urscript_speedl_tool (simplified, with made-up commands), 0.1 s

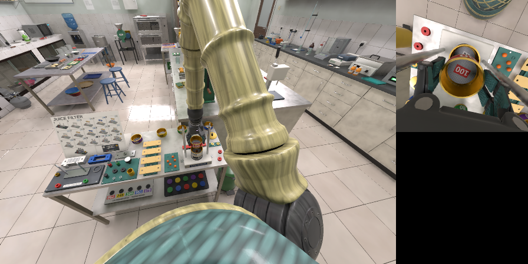R -12 635 573, 1 100 -1, -98 1 -18, 79. Base. Head -41 44. Camera 803, 0 69 72, 100 0 0

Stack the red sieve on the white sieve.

speedl(in_tool([0.039, 0.007, 0.020, 0.00, 0.00, 0.00]), a=5)
rq_move(97)
set_base([0.000, 0.000, 0.00])
set_head([0.00, 0.00])
